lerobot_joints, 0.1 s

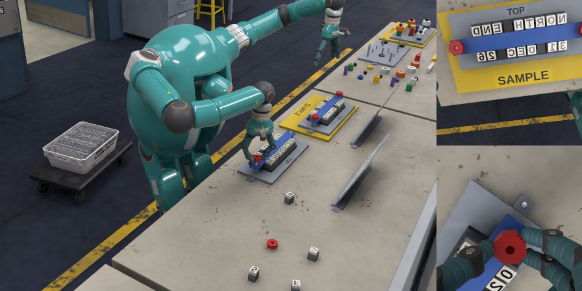R joints 88 43 -67 108 86 -93 -148, 411 -57 79, 0 0 -100, -63 -77 0, 22, tips 0 -21 145, 12 19 146, -12 18 147. L joints -25 93 62 106 -76 113 -73, 276 517 248, 1 0 -100, 3 -100 0, 126, tips 0 75 145, 12 -74 147, -12 -74 147. Torso joints 471. Base. Camera 1284 -1199 954, -58 63 -51, 72 70 4
{"right_j1.pos": 87.8, "right_j2.pos": 43.0, "right_j3.pos": -66.6, "right_j4.pos": 107.9, "right_j5.pos": 86.4, "right_j6.pos": -93.3, "right_j7.pos": -148.4, "right_grip.pos": 18, "right_thumb_x.pos": 0.0, "right_thumb_y.pos": -20.7, "right_thumb_z.pos": 145.1, "right_index_x.pos": 11.5, "right_index_y.pos": 18.9, "right_index_z.pos": 146.0, "right_middle_x.pos": -11.5, "right_middle_y.pos": 18.5, "right_middle_z.pos": 146.8, "left_j1.pos": -24.8, "left_j2.pos": 93.4, "left_j3.pos": 61.8, "left_j4.pos": 106.3, "left_j5.pos": -76.1, "left_j6.pos": 113.5, "left_j7.pos": -72.6, "left_grip.pos": 100, "left_thumb_x.pos": 0.0, "left_thumb_y.pos": 75.1, "left_thumb_z.pos": 145.4, "left_index_x.pos": 11.5, "left_index_y.pos": -74.1, "left_index_z.pos": 146.5, "left_middle_x.pos": -11.5, "left_middle_y.pos": -74.1, "left_middle_z.pos": 146.5, "t1.pos": 471.4, "forward.pos": 0.0, "left.pos": 0.0, "turn_left.pos": 0.0}

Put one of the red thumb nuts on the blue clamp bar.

{"right_j1.pos": 87.9, "right_j2.pos": 42.8, "right_j3.pos": -66.9, "right_j4.pos": 107.9, "right_j5.pos": 86.0, "right_j6.pos": -93.4, "right_j7.pos": -148.2, "right_grip.pos": 6, "right_thumb_x.pos": 0.0, "right_thumb_y.pos": -12.4, "right_thumb_z.pos": 142.2, "right_index_x.pos": 11.5, "right_index_y.pos": 13.1, "right_index_z.pos": 144.2, "right_middle_x.pos": -11.5, "right_middle_y.pos": 10.7, "right_middle_z.pos": 144.6, "left_j1.pos": -24.8, "left_j2.pos": 93.4, "left_j3.pos": 61.8, "left_j4.pos": 106.3, "left_j5.pos": -76.1, "left_j6.pos": 113.5, "left_j7.pos": -72.7, "left_grip.pos": 100, "left_thumb_x.pos": 0.0, "left_thumb_y.pos": 75.2, "left_thumb_z.pos": 145.4, "left_index_x.pos": 11.5, "left_index_y.pos": -74.1, "left_index_z.pos": 146.5, "left_middle_x.pos": -11.5, "left_middle_y.pos": -74.1, "left_middle_z.pos": 146.5, "t1.pos": 471.4, "forward.pos": 0.1, "left.pos": -0.1, "turn_left.pos": 0.0}
